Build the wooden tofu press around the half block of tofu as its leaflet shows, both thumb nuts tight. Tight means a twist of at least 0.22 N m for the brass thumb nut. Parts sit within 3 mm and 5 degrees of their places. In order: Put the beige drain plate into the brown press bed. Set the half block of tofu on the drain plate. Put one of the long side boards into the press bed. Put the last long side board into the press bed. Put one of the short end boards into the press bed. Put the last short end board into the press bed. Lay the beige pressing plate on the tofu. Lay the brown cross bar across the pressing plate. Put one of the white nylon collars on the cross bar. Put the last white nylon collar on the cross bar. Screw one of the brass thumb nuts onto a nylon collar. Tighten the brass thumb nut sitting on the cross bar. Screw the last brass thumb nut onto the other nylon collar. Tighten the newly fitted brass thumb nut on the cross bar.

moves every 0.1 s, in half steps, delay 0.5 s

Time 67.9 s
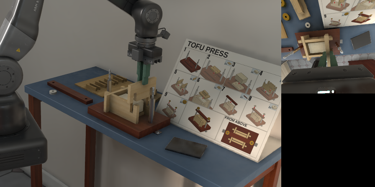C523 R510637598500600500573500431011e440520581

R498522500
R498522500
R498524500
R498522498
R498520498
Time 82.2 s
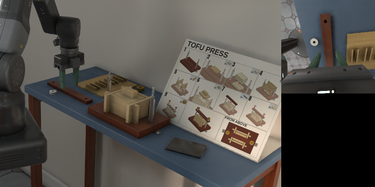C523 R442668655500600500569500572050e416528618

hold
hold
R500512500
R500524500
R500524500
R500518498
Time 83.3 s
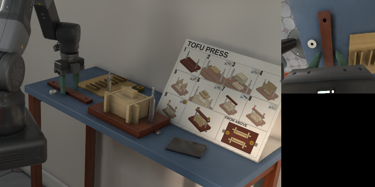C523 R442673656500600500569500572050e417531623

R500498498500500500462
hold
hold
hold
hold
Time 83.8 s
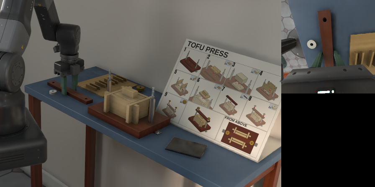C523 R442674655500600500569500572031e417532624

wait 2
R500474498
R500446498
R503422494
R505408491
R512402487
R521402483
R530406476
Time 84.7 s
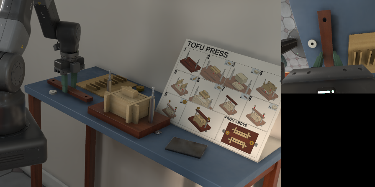C523 R442670656500600500569500572031e417531622

R537412469
R548422460
R557432451
R568448447
R573462439
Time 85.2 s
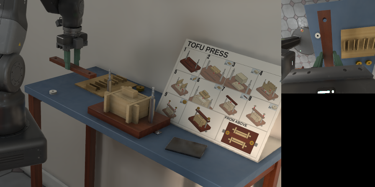C523 R445645652500600500569500572031e413519600

R577478436498498500500
R579490436
R579498436
R580502434
R580504434
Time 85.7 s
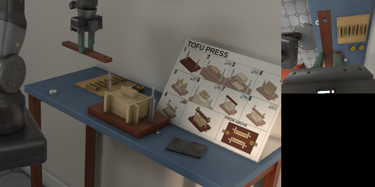C523 R461626640500600500569500572031e412514583

R579508436
R575512438
R568516445500498498500
R550522460
R530524476
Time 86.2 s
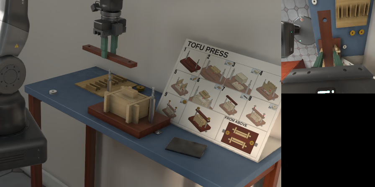C523 R482624622499600500568500573031e418514579

R512524489
R503520496
R498514500
R498506500
hold
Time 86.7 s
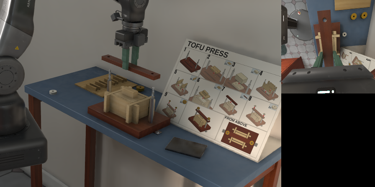C523 R499628608500600500568500574031e428516580

hold
hold
hold
hold
hold
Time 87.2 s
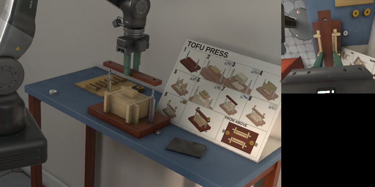C523 R500632607500600500568500574031e431517581

R500510500
R498522500
R498524500
R498522498
R498522498
R500522500
R498520500
R498520500
R498520498
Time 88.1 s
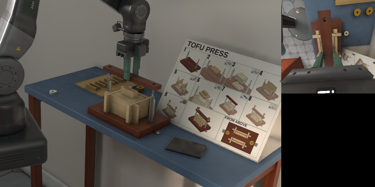C523 R500637607500600500568500574031e433518583

R498520498
hold
R498502500
hold
hold
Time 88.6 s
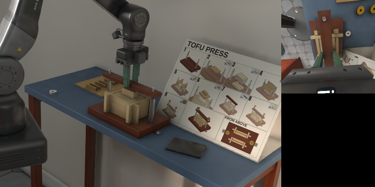C523 R500643607500600500568500574031e437520585

hold
hold
R498498500500500500513
hold
hold
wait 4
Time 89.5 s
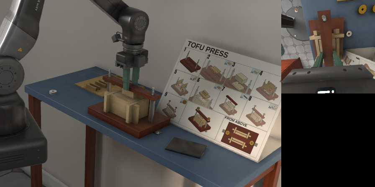C523 R500645607500600500568500574031e439521586

hold
R500476502500504500500
R501454506500510500497
R504454515500520500500
R507466521500530500500
R509478525500534500500
R508486527500536500500
R508490527500536500500
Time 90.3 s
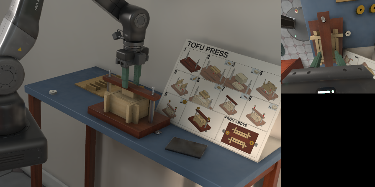C523 R501642608500600500569500572044e438520586

R508492527500536500500
R506496527502536500500
R509496525502536500500
R509498525500536500500
R508500527500534500500
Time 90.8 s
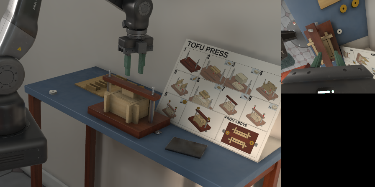C523 R503635614500600500588500548041e435519586

R506504527500534500500
R509506525500536500500
R509512525500536500500
R508518527500536500500
R506528527500536500500
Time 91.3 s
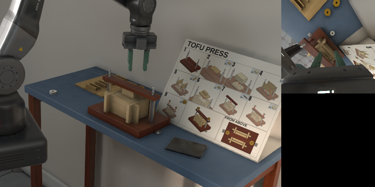C523 R506634622500600500599500515041e437521589

R509540525502534498500
R509562525502534498500
R505582523500532500500
R504590517500522500500
R503588508500512500500
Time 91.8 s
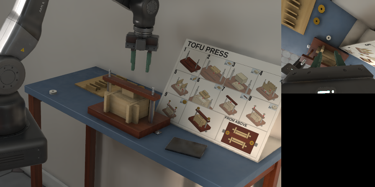C523 R508638630499600499598500480041e442524595

R500570502502506500500
R498548500
R498530498500500498500
R498520498
R498512498
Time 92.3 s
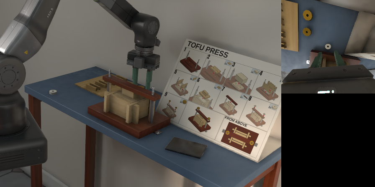C523 R511658636499600499589500455041e451533605

R498506498
hold
hold
hold
R500508500
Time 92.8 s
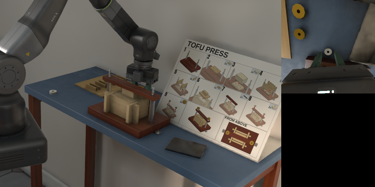C523 R511670636500600500588500453041e457540611

R500518500
R498518498
R498514498
hold
hold
R498498498500500500460
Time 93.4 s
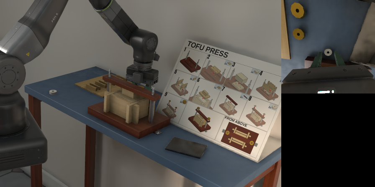C523 R511671636500600500588500453041e458540611

hold
hold
hold
hold
hold
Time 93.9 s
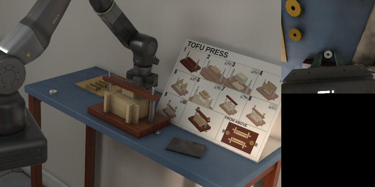C523 R511674636500600500588500453041e459542613

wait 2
R498474500
R498446498
R496422497
R495406495500498500500
R491398495500496500500
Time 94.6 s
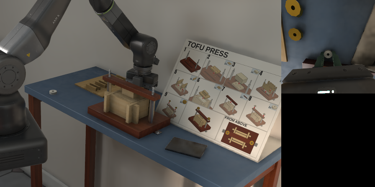C523 R511674636500600500588500453026e459542613

R487398494500494500500
R481400491500490502500
R473402488500484502500
R456416482500478500500
R443434476500472500500
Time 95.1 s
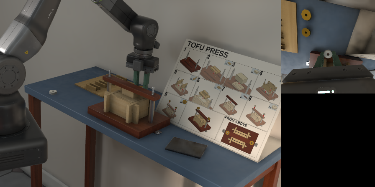C523 R510655636500600500589500454026e452534606

R435460473500466500500
R433486471500466500500
R435500473500468502500
R441504476500470502500
R454508480500476500500
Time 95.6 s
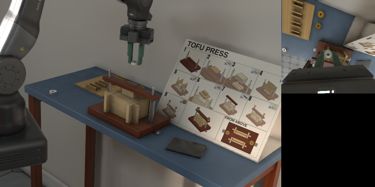C523 R502630633500600500595500468026e436522594

R470510486500484500500
R485514494500492500500
R494518497
R500514498
R500506498
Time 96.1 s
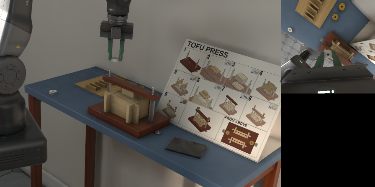C523 R485628626500600500600500498026e423516584

hold
hold
R500500500
hold
hold
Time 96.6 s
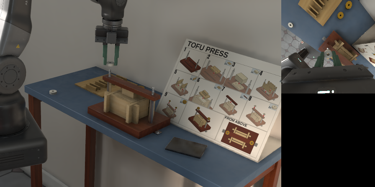C523 R482631624500600500600500504026e422516583

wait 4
R498512498
R498526498
R498528498
R498522498
R500520500
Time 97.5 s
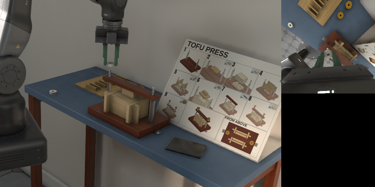C523 R482632625500600500600500504026e422516583

R500520500
R498520498
R498518498
R500510500
hold
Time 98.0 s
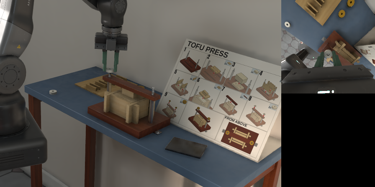C523 R482638624500600500600500504026e424517586

hold
R498500498500500500514
hold
hold
hold
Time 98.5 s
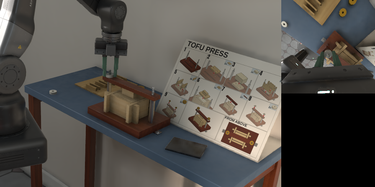C523 R482642624500600500600500504026e427518589

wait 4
R498476498
R494450501500500500503
R474440513
R448444525
R426460536
R416480541
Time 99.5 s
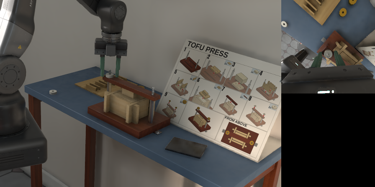C523 R482642624500600500600500504040e427518589

R413494545
R411500546
R411504546
R411510546
R415524545
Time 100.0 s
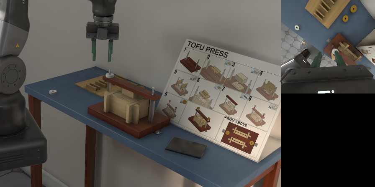C523 R471629630500600500600500504043e416514581

R420540539
R431560535
R441574530
R457586522
R470592514
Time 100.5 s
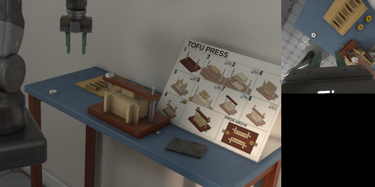C523 R447629643501600500600499504043e409514581

R481592509
R489586505
R496566501
R498544498
R499530496
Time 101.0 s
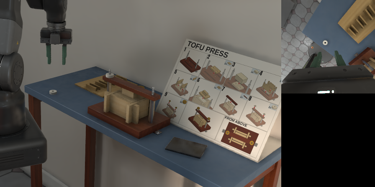C523 R429646652500600499600500504043e407517596

R500522498
R500512498
R500504498
hold
hold
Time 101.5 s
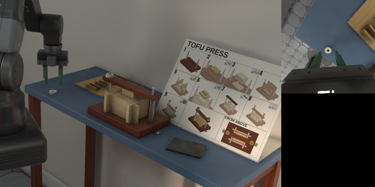C523 R426667654500600500600500504043e407526616

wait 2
R500510500
R500518500
R500520500
R500516498
hold
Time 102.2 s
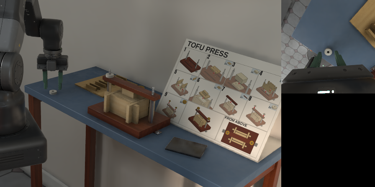C523 R426670654500600500600500504043e407528619

hold
R501500496500500500460
R500500498500500500460
R500498498500500500460
R500498498500500500467
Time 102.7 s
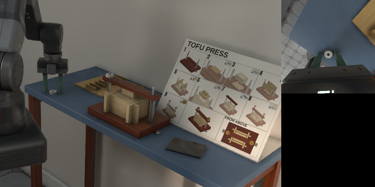C523 R426674654500600500600500504043e407530623

hold
hold
hold
hold
hold
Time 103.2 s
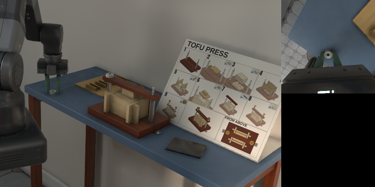C523 R426674654500600500600500504027e408530623

hold
R500474498
R503444496
R507418493
R514404488
R525400481
R536404475
R549414466
R560424458
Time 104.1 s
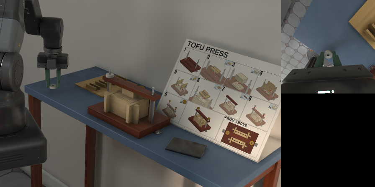C523 R427666653500600500600500504027e407527617

R571436451
R578448446
R582460445
R587470443
R589480440
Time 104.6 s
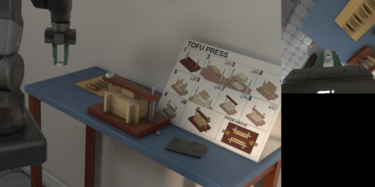C523 R436640647500600500600500504027e408516591

R589488438
R589494440
R591500440
R591502438
R591502438
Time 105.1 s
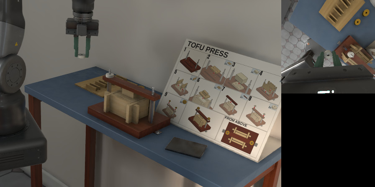C523 R458628632499600500600501504027e410513577

R591502438
R589502438
R589504440
R589504440
R587506441
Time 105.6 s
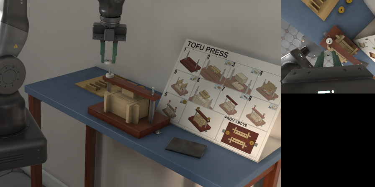C523 R482627615499600500600501504027e417514577

R580508444
R560508458
R538510471
R518514486
R505516497
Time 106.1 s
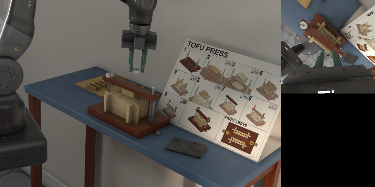C523 R507627598499600500600501504027e431517578

R498512500
R498506500
R498502500
hold
hold
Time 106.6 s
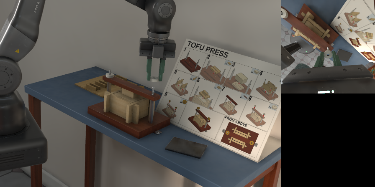C523 R519630590500600500600500504027e442521578

hold
hold
hold
R496498501
hold
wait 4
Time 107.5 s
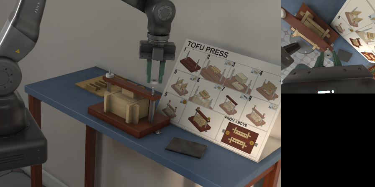C523 R519632590500600500600500504027e444521578

hold
R498512500
R498524500
R498526500
R498522500
R498520500
R498520500
R498518500
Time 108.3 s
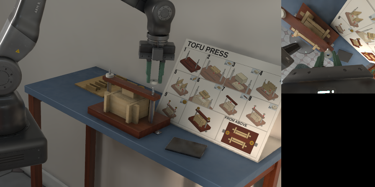C523 R519633590500600500600500504027e444521579

R498516500
R498510500
hold
hold
R498500500500500500513
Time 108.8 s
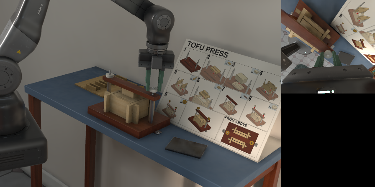C523 R519640590500600500600500504027e448523580

hold
hold
hold
hold
hold
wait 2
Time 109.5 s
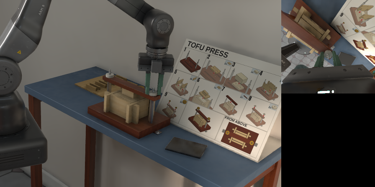C523 R519642590500600500600500504027e449524581

R498476502500500500506
R494456511
R486462543500496500500
R477480576500492500500
R473490595500490500500
R473494597500490500500
R473496595500492500500
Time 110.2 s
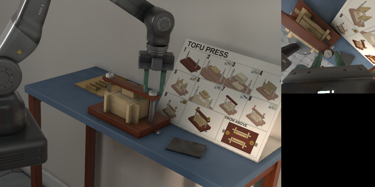C523 R519639591500600500600500504041e448523580

R473498595502492500500
R473500597502490500500
R471502595502490500500
R473510595502492500500
R473518593502492500500
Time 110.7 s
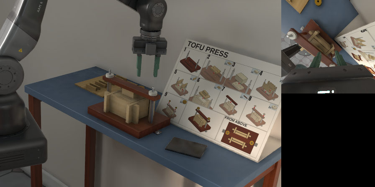C523 R513635613500600499599500511046e442522587

R474532589500492500500
R477544582500492500500
R480560570502492500500
R482572556
R487580537502496498500
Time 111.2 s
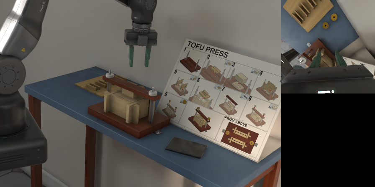C523 R506636640500600500598500520046e441525598

R493580521
R497564508
R498544500
R498528498
R498520498
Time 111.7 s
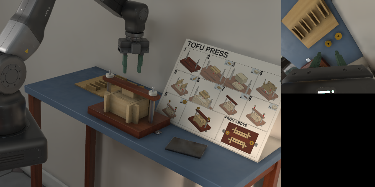C523 R501653660500600499597500526046e444534614

R498512498
hold
R500500498
hold
hold
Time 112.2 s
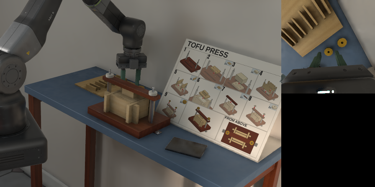C523 R500667662500600500596500527046e448542622

hold
hold
hold
R501498496
hold
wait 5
